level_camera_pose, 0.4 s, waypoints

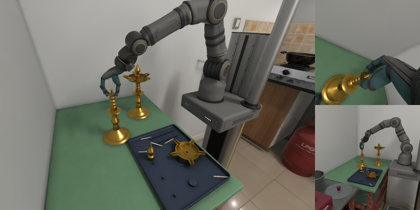R -176 242 530, 1 100 -1, -100 1 4, 22, tips 13 22 104, 18 57 105, 3 58 106. Base. Camera 467, 2 48 88, 100 -4 0
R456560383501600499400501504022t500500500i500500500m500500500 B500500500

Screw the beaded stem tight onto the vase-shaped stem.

R456560383500600500448500586007t500512497i499492498m500495499
